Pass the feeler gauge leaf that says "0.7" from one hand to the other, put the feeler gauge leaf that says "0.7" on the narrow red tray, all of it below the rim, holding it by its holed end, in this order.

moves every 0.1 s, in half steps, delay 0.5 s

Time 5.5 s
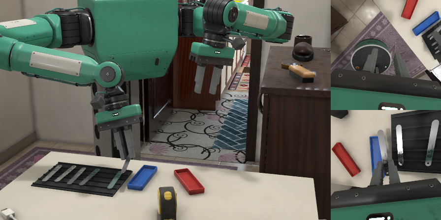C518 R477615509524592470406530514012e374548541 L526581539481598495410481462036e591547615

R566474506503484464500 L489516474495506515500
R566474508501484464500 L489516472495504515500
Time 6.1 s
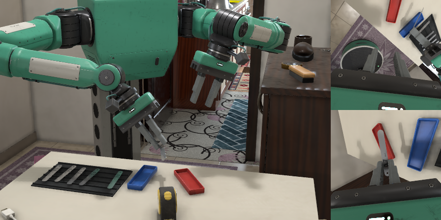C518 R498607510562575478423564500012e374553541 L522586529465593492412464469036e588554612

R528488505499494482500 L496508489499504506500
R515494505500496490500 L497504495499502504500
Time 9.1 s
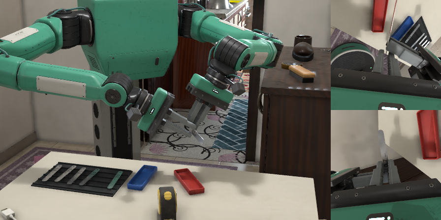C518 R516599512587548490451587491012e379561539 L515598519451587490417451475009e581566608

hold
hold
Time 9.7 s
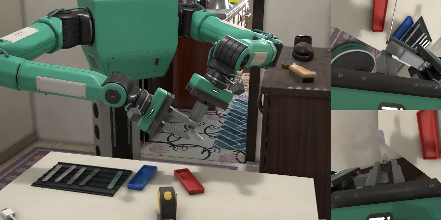C518 R516599512587548490451587491028e379561539 L515598519452587491417451474000e581566608

R470476484 L503516492499498494500
R459466480 L505532485498498489500
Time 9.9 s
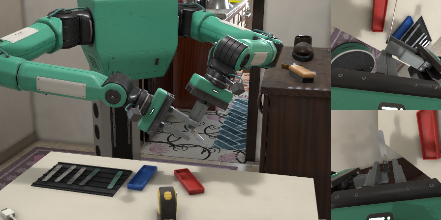C518 R517599512587548490451587491028e379561539 L515598519451587491417451475000e581566608

R455454478 L506550477499498486500
R453452479 L507560473499498484500
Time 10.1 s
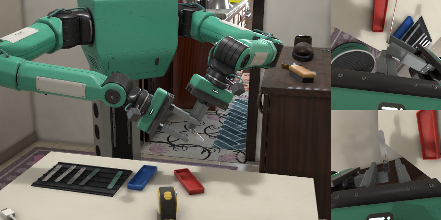C518 R516598511587548490451587491040e379561539 L515598519451587491417451475000e581566608

R460456483 L500562476498498487500
R470464486 L497554483499498492500
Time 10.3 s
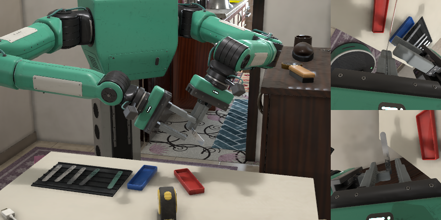C518 R514596510587548490451587491040e378561540 L515599519452587491416452474000e581566608

R479474492 L495538493
R488486498 L496522499
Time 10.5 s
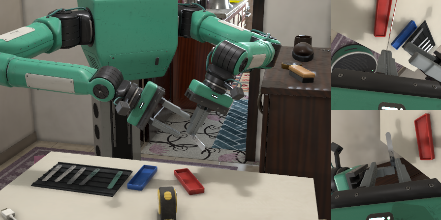C518 R509592507587548490451587491040e374560541 L516603516456589490414455474000e579566607

R496496501 L498510502
L500502502
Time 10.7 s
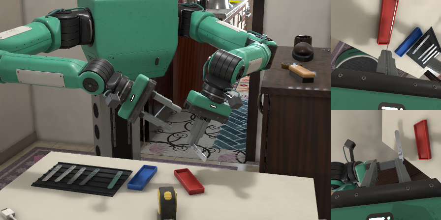C518 R504587505587548490451587491040e370559543 L516610513462592489412460473000e576566605

R502500502
hold
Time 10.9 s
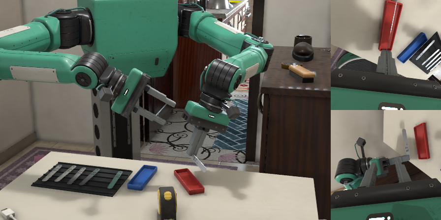C518 R501583503587548490451587491040e367558544 L516615511464593489412462473000e573568603

L498506502
L492514501
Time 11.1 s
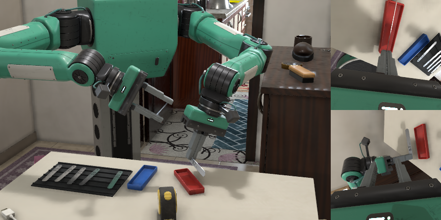C518 R500582503587548491451587491040e366558544 L515617511464593489411462473000e572569603

L484526501498500498500
L482532499
L482532501
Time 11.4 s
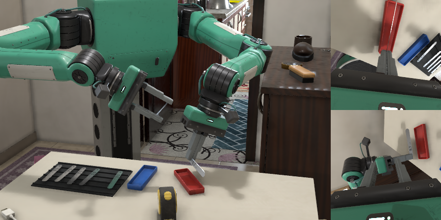C518 R500582503587548491451587491040e366558544 L515617511464593489411462473000e571569603

L487526502
L493518503
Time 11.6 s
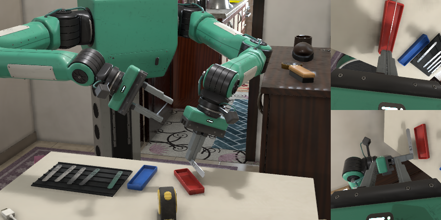C518 R500582503587548491451587491040e366558544 L514618511464593489411462473000e571569603

L495514503
L497508506
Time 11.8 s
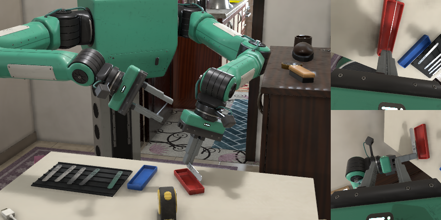C518 R500582503587548491451587491040e366558544 L513621511465593489411463473000e570570602

L499504504
hold
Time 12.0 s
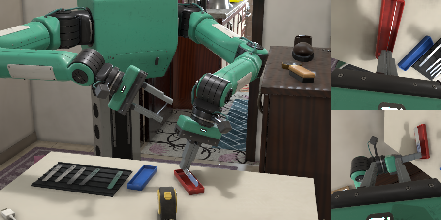C518 R500582503587548491451587491040e366558544 L511624510465593489411463473000e568572602

hold
hold
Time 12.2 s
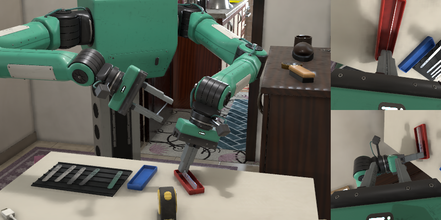C518 R500582503587548491451587491040e366558544 L510626510465593489411463473000e568573602

L500500502500500500510
L500500502500500500507
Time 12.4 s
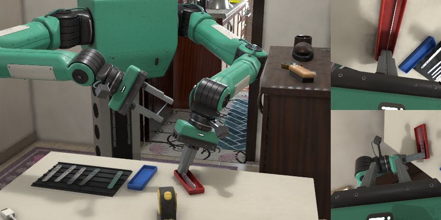C518 R500582503587548491451587491040e366558544 L510626511465593489411463473000e567574602

hold
L501500504
L501498504
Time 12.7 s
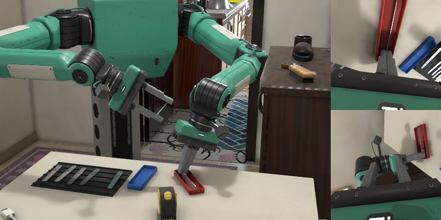C518 R500582503587548491451587491040e366558544 L510626511465593489411463473000e567574602

L504496503
L506486503
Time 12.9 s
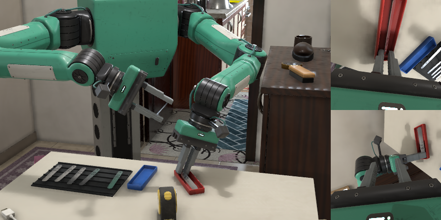C518 R500582503587548491451587491040e366558544 L510626510465593489411463473010e567574602

L509474506
L513458506
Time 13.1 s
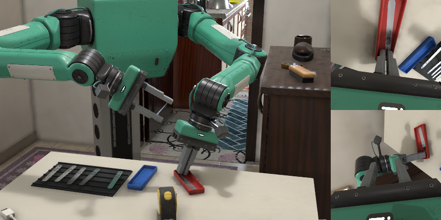C518 R500582503587548491451587491040e366558544 L510626510465593489411463473004e567574602

L515440507
L515428507500500500540
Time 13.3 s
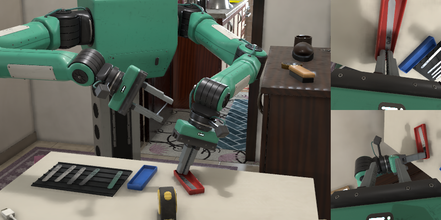C518 R500582503587548491451587491040e366558544 L510626511465593489411463473004e567573602

L515426507500500500540
L513436506500500500540
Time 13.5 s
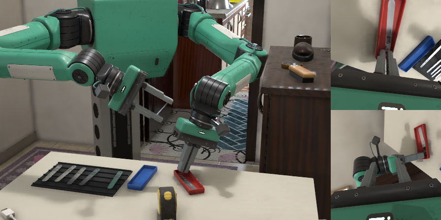C518 R500582503587548491451587491040e366558544 L510624511465593489411463473004e568573602

L509454506500500500525
L505476505
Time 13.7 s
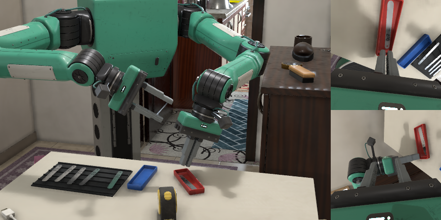C518 R500582503587548491451587491040e366558544 L512619511465593489411463473004e570571602

L504490503
hold
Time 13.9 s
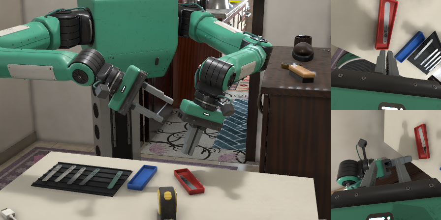C518 R500582503587548491451587491040e366558544 L513611512465593489411463473014e572567602

hold
hold
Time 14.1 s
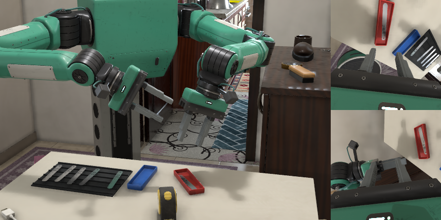C518 R500582503587548491451587491040e366558544 L515605512465593489411463473050e573563603

hold
hold
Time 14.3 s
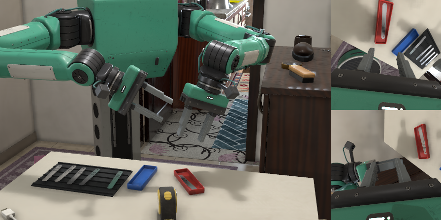C518 R500582503587548491451587491040e366558544 L515603512465593489411463473050e574562603

hold
hold
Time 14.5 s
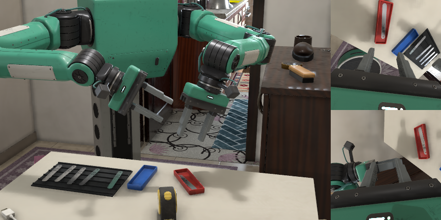C518 R500582503587548491451587491040e366558544 L515602512465593489411463473050e574562603

hold
hold
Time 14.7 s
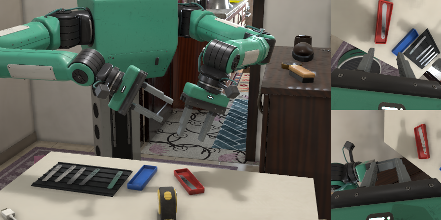C518 R500582503587548491451587491040e366558544 L515602512465593489411463473050e574562603

hold
hold
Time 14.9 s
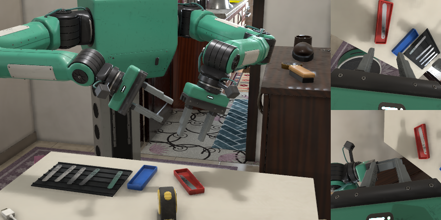C518 R500582503587548491451587491040e366558544 L515602512465593489411463473050e574562603

hold
hold
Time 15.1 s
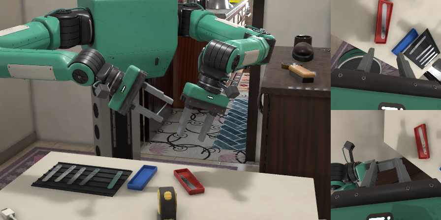C518 R500582503587548491451587491040e366558544 L515602512465593489411463473050e574562603

done
